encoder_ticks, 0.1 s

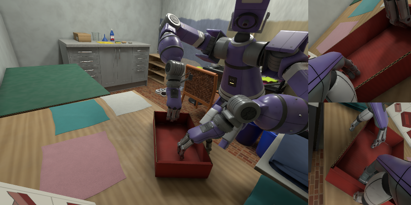R joints 141 19 -133 99 96 -27 21, 506 -5 42, -11 -16 -98, 56 81 -19, 5, tips 16 44 123, 21 63 123, 4 65 123, -12 64 120. L joints 84 51 -61 98 63 -57 8, 568 186 19, -2 2 -100, -83 56 3, 85, tips 15 3 124, 21 -97 125, 4 -97 125, -13 -97 122. Torso joints 373. Base. Camera 936 391 406, -54 -70 -46, -81 58 8
3652,2260,530,3179,3140,1736,2282,5,16,44,123,21,63,123,4,65,123,-12,64,120,3001,2629,1356,3158,2768,1403,2138,85,15,3,124,21,-97,125,4,-97,125,-13,-97,122,373,0,0,2048

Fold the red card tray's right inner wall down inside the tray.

3645,2258,531,3172,3142,1733,2279,0,17,64,113,21,57,122,4,63,123,-12,62,119,3003,2622,1350,3146,2778,1394,2128,84,15,2,124,21,-98,125,6,-96,126,-13,-97,122,372,0,0,2048
